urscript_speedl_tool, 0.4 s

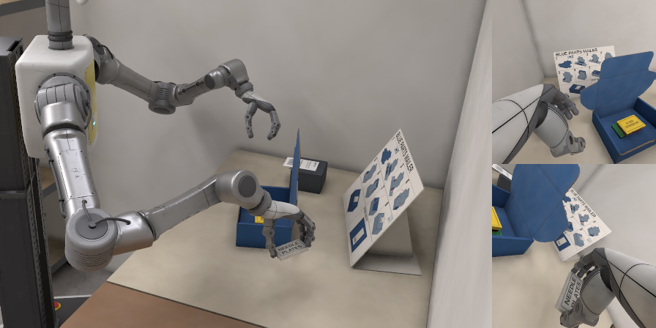R 147 784 1206, 23 97 -6, 88 -18 44, 75, tips 11 5 134, 25 96 135, 7 97 136, -11 91 131. L 84 707 1734, -3 87 -50, -100 0 6, 44, tips 14 -21 134, 25 -81 135, 6 -81 135, -11 -82 132. Base. Camera 1696, 2 43 90, 100 -5 0

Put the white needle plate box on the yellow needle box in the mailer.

speedl(in_tool([0.167, -0.090, -0.052, 0.00, 0.10, -0.68]), a=5) # right
rq_move(107) # right
set_thumb([0.000, 0.000, 0.000]) # right
set_index([0.000, 0.000, 0.000]) # right
set_middle([0.000, 0.000, 0.000]) # right
set_ring([0.000, 0.000, 0.000]) # right
speedl(in_tool([0.001, 0.000, 0.000, 0.00, 0.00, 0.00]), a=5) # left
rq_move(147) # left
set_thumb([0.000, 0.000, 0.000]) # left
set_index([0.000, 0.000, 0.000]) # left
set_middle([0.000, 0.000, 0.000]) # left
set_ring([0.000, 0.000, 0.000]) # left
set_base([0.000, 0.000, 0.000])
